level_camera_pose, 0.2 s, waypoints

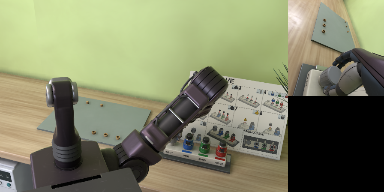R 152 790 1043, 0 100 1, -72 0 69, 47, tips 13 9 104, 20 69 106, 5 69 105, -9 34 55, -18 33 50. Base. Camera 877, 2 51 86, 100 -5 0
R538698511500600501428500569047t500500500i500500500m500500500r500500500l500500500 B500500500

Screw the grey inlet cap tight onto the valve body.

R538698511500600501404500528047m500501500
